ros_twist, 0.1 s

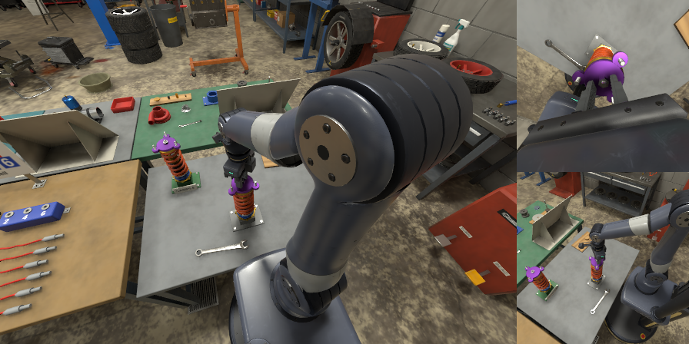R 383 87 292, 1 0 -100, 79 -61 0, 29. Base. Head -16 52. Camera 13 133 802, 60 -17 -78, -27 -96 0

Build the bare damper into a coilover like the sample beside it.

twist: {linear: {x: 0.004, y: 0.006, z: -0.004}, angular: {x: 0.00, y: 0.00, z: 2.22}}
gripper: {position: 0.029}
cmd_vel: {linear: {x: 0.000, y: 0.000}, angular: {z: 0.00}}
head: {pan: 0.00, tilt: 0.00}
